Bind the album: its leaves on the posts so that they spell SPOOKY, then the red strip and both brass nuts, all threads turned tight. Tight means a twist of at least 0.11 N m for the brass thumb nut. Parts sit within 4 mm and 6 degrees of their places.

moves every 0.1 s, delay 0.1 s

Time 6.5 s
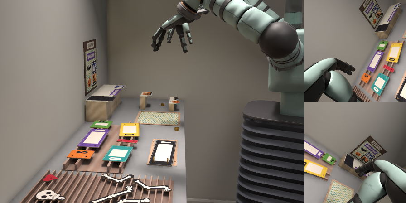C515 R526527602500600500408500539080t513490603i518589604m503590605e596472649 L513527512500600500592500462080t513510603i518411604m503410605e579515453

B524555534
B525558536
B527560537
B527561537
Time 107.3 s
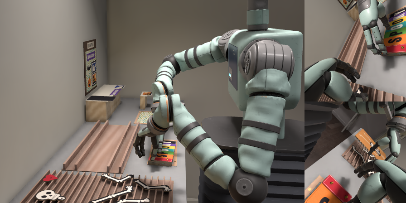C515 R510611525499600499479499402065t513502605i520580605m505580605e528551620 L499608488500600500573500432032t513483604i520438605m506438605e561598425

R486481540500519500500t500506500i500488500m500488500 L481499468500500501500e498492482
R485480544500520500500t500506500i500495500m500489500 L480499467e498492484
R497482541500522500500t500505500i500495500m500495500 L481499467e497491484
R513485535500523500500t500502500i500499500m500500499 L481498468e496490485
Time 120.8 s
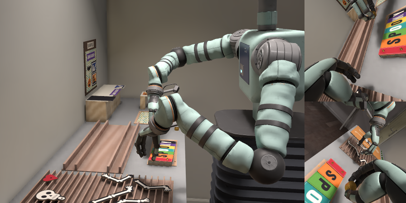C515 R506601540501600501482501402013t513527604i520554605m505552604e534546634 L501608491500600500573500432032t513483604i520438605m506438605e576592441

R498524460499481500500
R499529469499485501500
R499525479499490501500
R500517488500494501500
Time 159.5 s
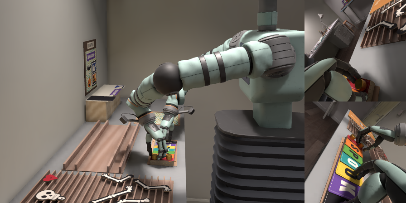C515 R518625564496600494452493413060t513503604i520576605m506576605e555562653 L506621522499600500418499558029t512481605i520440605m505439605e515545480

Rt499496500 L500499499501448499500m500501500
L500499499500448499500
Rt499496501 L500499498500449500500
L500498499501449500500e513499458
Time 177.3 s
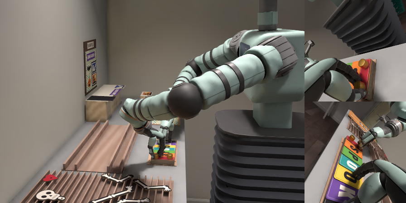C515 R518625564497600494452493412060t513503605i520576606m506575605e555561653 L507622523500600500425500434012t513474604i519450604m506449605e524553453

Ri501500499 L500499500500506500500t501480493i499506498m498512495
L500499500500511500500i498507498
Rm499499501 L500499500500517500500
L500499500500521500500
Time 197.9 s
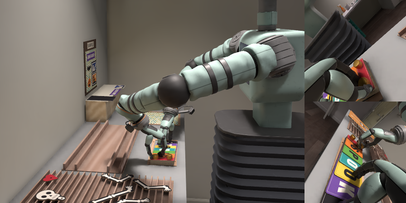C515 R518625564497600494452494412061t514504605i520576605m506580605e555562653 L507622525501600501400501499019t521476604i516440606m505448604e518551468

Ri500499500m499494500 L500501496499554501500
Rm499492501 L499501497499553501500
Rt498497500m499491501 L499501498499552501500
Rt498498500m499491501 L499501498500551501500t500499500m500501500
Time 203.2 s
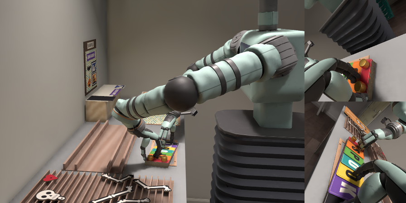C515 R519625561496600494446493416059t513503605i520576606m505575605e556566651 L503622520500600500418500443032t512483604i520438605m505438605e521550456

hold
Li499500501
Rm500510502 Lt500495500i500504500m500505500
L499500500501500500500i500505500
L499500500i500506500m500505500
Rm500511502 Lt500497500i500505500m500505500
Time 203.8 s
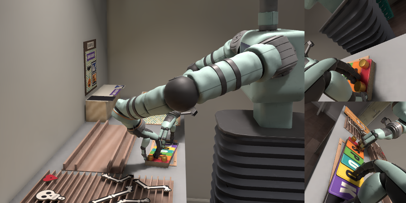C515 R519625561496600494445493416059t513504605i520575605m505575605e556566650 L503622520500600500418500443026t513480604i520441605m505442605e521550456

Lt500497500i500506500m500505500
Ri500500501 Li500506500m500505500
Rt499498500 Lt500501501i500506500m500505500
Lt500502500i500507499m500505500
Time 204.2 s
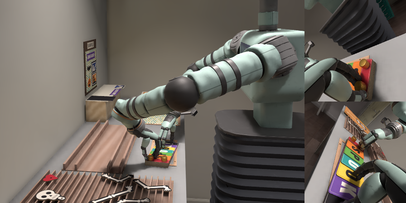C515 R519625561496600494445493416059t513504605i520576605m505575605e556566650 L502622520500600501418501443017t513477604i520446606m505448605e521550456

Li500507499m500500499
Rm501511502 Lt501493498i499505498m500503498
Rm501512502 Lt502480494i498509496m499509495
Lt503471489i496515494m499514494
Rt499497500 Lt504470487i496517493m499515493
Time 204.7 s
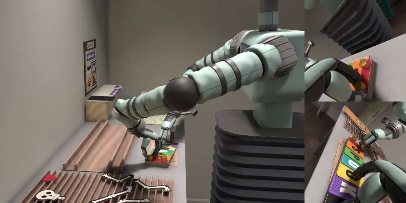C515 R519625561496600494445493417059t513504605i520576606m505575605e556566650 L503622520500600501418500443013t513476604i521450605m505450605e521550456

L499500499500501500500
R501510500502500498500 L499500499500505500500
L499500499500510500500i498517492e495497509
Rt499496499 L499500500500516501500t502472487
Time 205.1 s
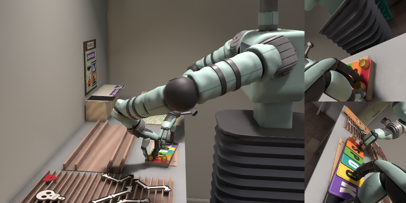C515 R519625561495600495445493417059t513504605i520576606m505575605e556566651 L503622520501600501416501446011t513474604i519450605m502452605e521550457

L499500500500521501500t500476490i497515494m502511494
L500499500500523500500t499479492i496511496m502510495
Rm500512502 L500500500500522500500t499476491i496513495m502511494
L500500500500518501500t500474488i496515493m501513492
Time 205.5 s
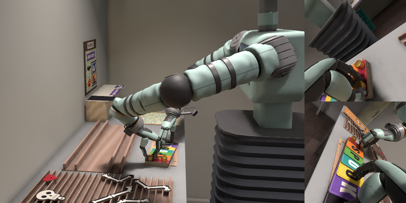C515 R519625561495600494445492417061t512501604i520576606m506576605e557567651 L502622520501600501403501476010t514474604i521451605m503451605e518550466

Rt500499500 L500500499499512501500t500472487i496516493m500514492
L500500499499506500500
Rt501500500 L500500500500502500500
Li495514494m504513493
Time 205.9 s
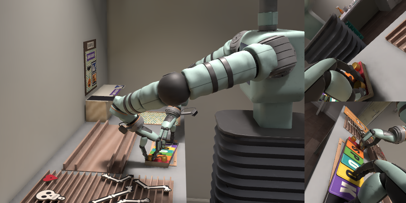C515 R519625561495600494445492417062t512501604i520576606m505576605e557567651 L502622520501600500400501491008t514473604i522453605m500453604e517549468

hold
Rt501501500m500513501
L500500501501502500500
L500500501501506500500t500473487i496515493m504514491
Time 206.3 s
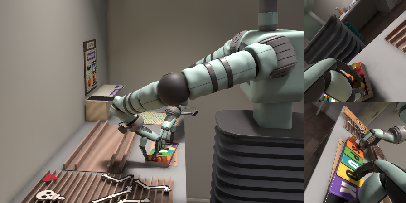C515 R519625561495600494445492417062t512501604i520576606m505576605e557567651 L502622519500600500400500492008t513473604i521452605m500453604e517549468

Rt501502501 L500500501500509500500
Rm501512502 L500500501500510501500
Ri500499500 L500500501500508501500t499473488i497515494m502515492
Ri500499499
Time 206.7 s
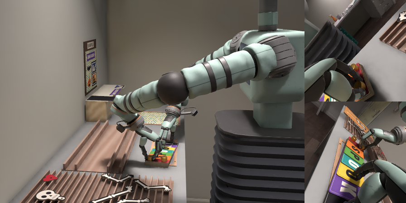C515 R519625561495600494445493417061t512502605i520576606m505576605e556567651 L502622520500600500400500506010t513474604i520451605m503451605e517549470

hold
Li497516493m503516491
Rt501503500i500501500
L500500501501500500500
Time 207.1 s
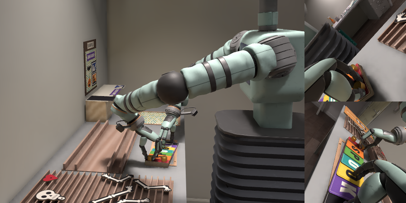C515 R519625561495600494445493417061t512502605i520575605m505576605e556567651 L502622520500600500400500508011t511474604i520451605m504451605e517549471

L499500500501503500500t500472487i497515493m500515492
Rt502503500 L499500501500508501500
L499500501500510501500
Rm501511501 L499500501500510501500
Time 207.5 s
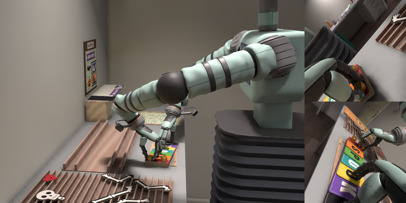C515 R519625561495600494445493417060t513503604i520576605m505576605e557567651 L502622520501600500401500516011t509474604i520451605m505450605e517549472

L500500501500506501500
Lt504472488i497516493
hold
Rt501502501
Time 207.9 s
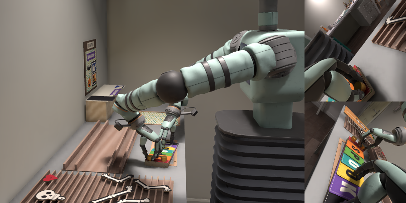C515 R519625561495600495445493417060t513503604i520576605m506576605e556567651 L502622520500600500403500523011t508474604i521452605m506450605e516549474

L500500501500501500500
Rt500502501 L500500501500504500500t506472487m499516491
Rt500502500 L500500501501507501500
Rm500505502 L500500501501509501500m498515492
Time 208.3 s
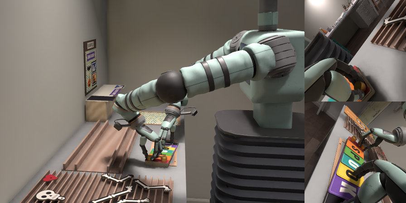C515 R519625561496600495445494417063t513503605i520576605m506582605e556567651 L502622520501600500404501527010t508474604i522453605m507449605e516549474

R501510500m500502502 L499500501500510501500
Rm500498502 L499500501500507501500t508471487m496516492
Rm500495501
Rm500493501 Lt508472487m500517491
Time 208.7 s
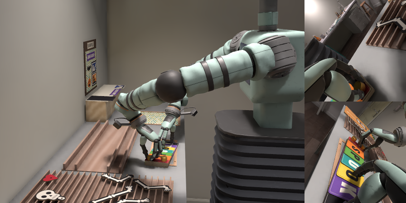C515 R519625561496600495445493417066t513502604i520576605m506586606e556567650 L502622520500600500407500538009t510474604i521453605m501451605e516549476

Rt500504500m500491501
Rm500490502
Rt500505501m500488502 Lt504472487m499515492
Ri500500501m500486502
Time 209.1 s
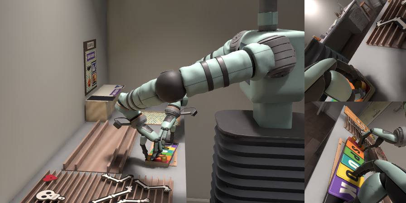C515 R519625561496600495445493417066t513501604i520576605m506585605e556567650 L502622520500600500408500538010t512474604i523453605m506450605e516549476

Rt500506501m500484501 Li494515493m499516491
Rm500483500
Rt500507500m500482500 L501500501m502516490
Rm499483500 Li499515493m504516490
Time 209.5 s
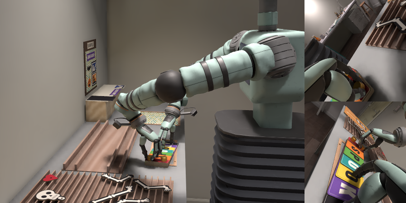C515 R519625560496600494445493417062t512503605i520575606m506579605e556567650 L502622519500600500408500538010t513474604i517451605m501452604e516549476

Rt501506500m499485500
Rt501504500m499487500 Lt501472487m501515491
Ri501500499 Li497517493
Rt501502500
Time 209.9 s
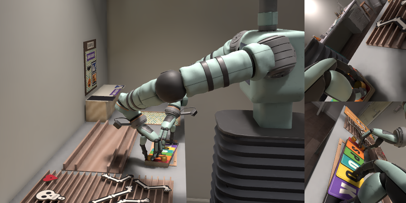C515 R519625560496600495445493416055t513506604i520576606m505570604e556567650 L502622520500600500408500538009t514474604i521452605m502453604e516549476

Rt501501500m500496501 Lt500472487m503515491
Rm500499502
Rt501500500i500499500m500502502 Lm503517490
R502508502m500504502 Lt500474488i492513493m501517491
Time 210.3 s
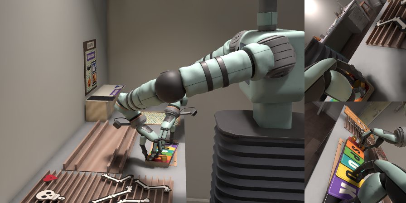C515 R519625560496600495445494416053t513506604i521576605m505567604e556567650 L502622520500600501407500538007t514472603i525455604m503450605e516549476

R502500500m500506503
R502491499501500500500t500498500m500507503
R501487499t499497500m500508502 Li492515492m498516492
R500488499
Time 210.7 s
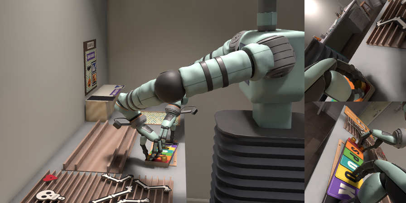C515 R519623561496600496445494416056t513505604i521575605m505573606e555566650 L502622520501600501407500538008t509473603i524455604m507448605e516549476

R501493499m500502499 Lt507473488i494514493m497515493
Lt511474489i500508496m497513494
R501498500 Lt512471488i500507497m497516493
Lt510469486i498507497m498518491
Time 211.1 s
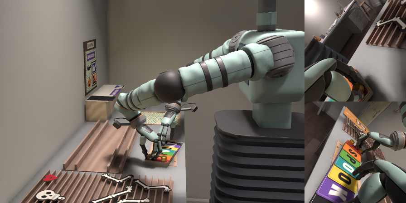C515 R519621560496600496445495416060t513503604i521575605m505576606e555564651 L502622520500600501407500538010t509475604i520456603m506449605e516549476

Lt508470486
hold
hold
hold
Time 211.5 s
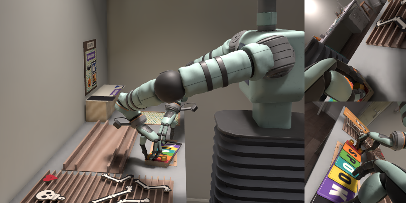C515 R519621561496600496445495416060t513503604i521575605m505576606e555564651 L502622520500600501407500538010t511475604i520455604m507449605e516549476

hold
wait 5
Lt507471487m497517491
Lt503486495i498504498m498509496
R501499499 Lt499500500i499500500m499500500
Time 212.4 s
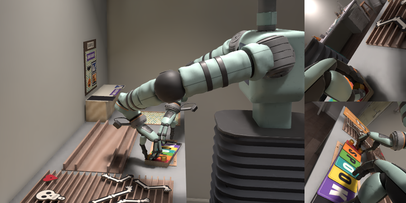C515 R519621561496600496445495416060t513503604i521575605m505576606e555564651 L502622520500600501407500538010t512475604i520455604m507449605e516549476

Lt500501500i500499500m499499500
Lt500501500i501499500m501498500
Lt501501500i501498500m501497500
Lt501502500i501497500m501496501
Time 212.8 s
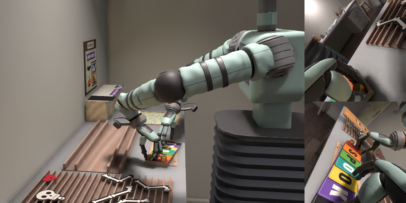C515 R519621560496600496445495416060t513503604i521575605m505576606e555564651 L502622520500600501407500538015t511478604i521453604m507447604e516549476

Lt501508500i501486501m500490501
Lt501508500i501481501m499486501
Lt501505500i500481500m498486500
Li498485499m498490500
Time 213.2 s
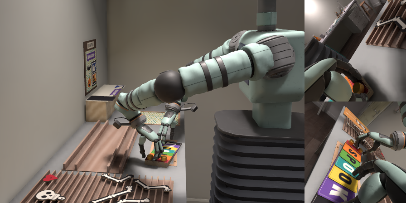C515 R519621560496600496445495416060t513503604i521575605m505576606e555564651 L502622520500600501407500538032t512484604i521440605m507438605e516549476

Li497490499m498493500
Li498495500
Li500505501m499497501
Li501508501
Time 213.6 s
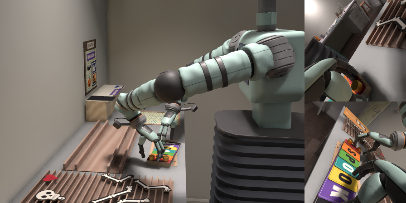C515 R519621560496600496445495416060t513503604i521575605m505576606e555564651 L502622520500600501407500538041t512485604i519429604m505433604e516549476

Li501508501m500499502
Li501506501m500500502
Li500505500m500500501
Ri499501500 Lm500501501
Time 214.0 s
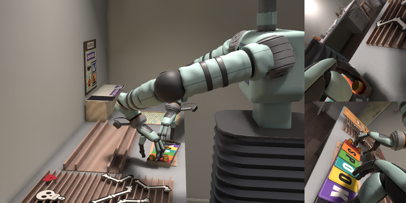C515 R519621560496600496445495416060t513503604i521575605m505576606e555564651 L502622520500600501407500538037t512485604i520437606m505433605e516549476

Rt500493500i499509499m500504499
Rt499481497i499521494m500516496 Lt500499500i500499500m500502501
Rt500472490i498529488m499526491
Rt500474485i498525486m498526489 Li500498500
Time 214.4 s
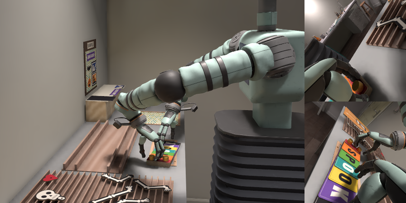C515 R519621560496600496445495416080t512485602i519596599m505591602e555564651 L502622520501600501407500538036t512485604i520438605m505434606e516549476

Lm501502500
Rm499511493 Lm501503500
hold
hold
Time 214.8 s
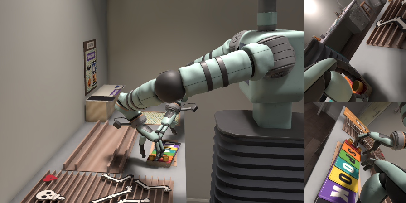C515 R519621560496600496445495416080t512469590i518610590m503609592e555564651 L502622520501600501407500538035t513484604i520437605m506436605e516549476

hold
Lm500501500
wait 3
R501499499500504500500t500504504i500495504m500495504 L504500501
R501499498500508500500t500510508i500489508m500489508 L506500502499499501500m500499500
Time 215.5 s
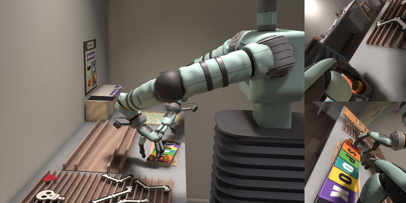C515 R519621560496600496445495417080t512469589i518610590m503611591e555564651 L502622520500600501407500538034t513484604i520437605m506438605e516549476

R501499496500514499500t500511508i500488509m500488509 L505500501499494501500m499498501
R501499496500520499500t500508506i500490507m500490507 L503500500500487500500i500499501e501499496
R501499495500523500500t500505503i500496503m500495503 L502500500501480500500
R501499495500524500500t500503502i500497502m500497502 L501500500501473500500m500497501
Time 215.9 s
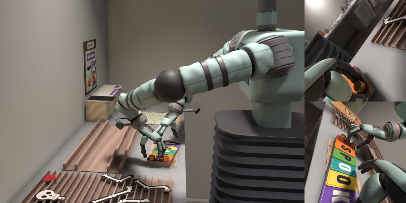C515 R519621559497600497426496433080t512480598i518597599m503598601e558571648 L503622521500600500403500525034t513484604i520437605m505438605e516548475

R501499495501525500500i500498501m500498501 L501501499500466500500
R500499494501525500500t501508502i500488504m500493502 L501501499500461500500
R500500495500525500500t500497498i500499500m500499500 L501501500501463500500i500498500
R501500495500525500500t500501500i500501500m501500500e510525471 L501501500501469501500e507500476
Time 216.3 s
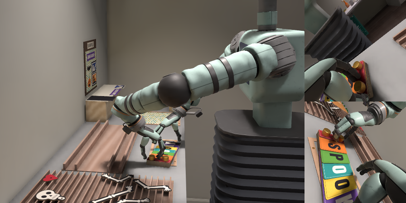C515 R519621557497600498405496470080t513486600i518590602m503592603e564586636 L504622520500600500405500468035t513484604i520438606m505436606e519550462

R501499495501525499500t500513504i500494502m500497501e511524467 L501501500500477501500
R501499495501525499500t500499500i500502500m500502500e514524463 L501500500500484500500m500501499
R501500496501524500500t500501500i500499500m499500500 L501500501501491500500
R501500496501521500500t500493497i500506498m500504499 Li500498500
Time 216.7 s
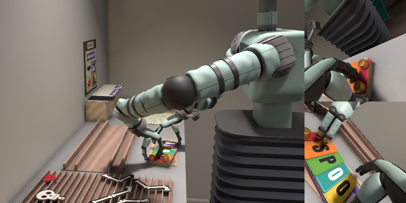C515 R519621555498600500400498508080t513487601i518591602m503594603e571596621 L504622520500600500416500445035t513484604i520437605m505436605e521549457

R501499497500516500500m500502499 L501500500500499500500m500501500
R501499498500510500500
R501499499501505500500
Rt500499500
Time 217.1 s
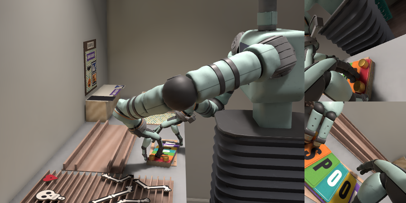C515 R519621554498600500403498525080t513484600i518595601m503595602e575600613 L504622520500600500417500445035t513484604i520437605m505437605e521549456

hold
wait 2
R501499500
R501499499
hold
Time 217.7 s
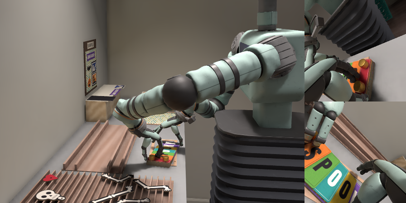C515 R519622554498600501403498525080t513483600i518595601m503596602e575600611 L504622520500600500417500445035t513484604i520437605m505437605e521549456

hold
hold
R501505502499499500500
R501512503
R501513502e495497510
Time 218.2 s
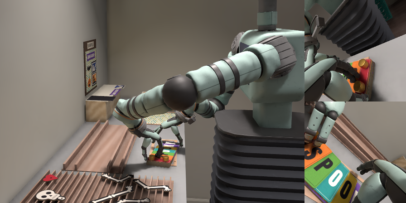C515 R519623554498600500403498525080t513483600i518595601m503596602e575600612 L504622520500600500417500445035t513484604i520437605m505437605e521549456

R500510502
R500505501 Li499499501
hold
hold
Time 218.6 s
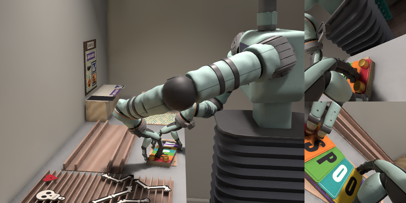C515 R519628554498600500403498524080t513483600i518595601m503596602e574599615 L504622520500600500417500445035t513484604i520437605m505437605e521549456

hold
Rt500502501i500496502m500498501 Li500499500
Rt500504503i500494503m500496503
Ri500494503
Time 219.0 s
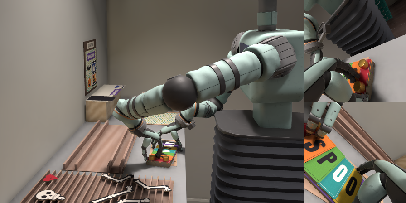C515 R519627554498600500403498524080t513484600i518593602m503596602e574599615 L504622520500600500417500445034t513484604i520437606m505437605e521549456

R501499500500500500500t500506503i500495503m500495503
Rt500507502m500493502
Rt500506502m500492502 Li501498500
Rt500499500i500501500
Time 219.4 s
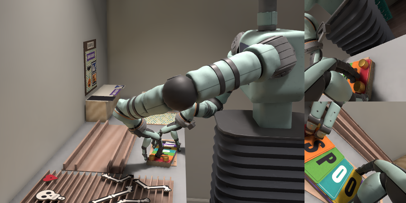C515 R519627554497600500403497524080t513490603i518587605m503593604e574599615 L504622520500600500417500445035t513484604i520437605m505437605e521549456

R502501500
Li500499500
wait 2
Rm500498501
Rt500507502i500497501m500496501
Rt500514503i500493502m500494501
Rt500518504i500490503m500492501
Rm500491501
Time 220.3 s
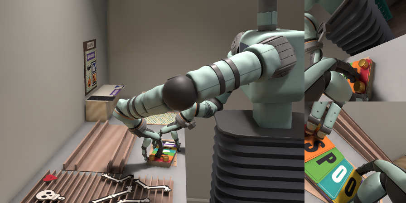C515 R519627554497600501403497524080t512493604i518587605m503592604e574599615 L504622520500600500417500445035t513484604i520437605m505437605e521549456

Rt501517503i500487503m500490502
Rt501517503
Rm500495501
Rt501518503
hold
Lt500498500i500502500m500503500
L501500501t500496500i500505500m500505500
L501500502t500496500m500505500
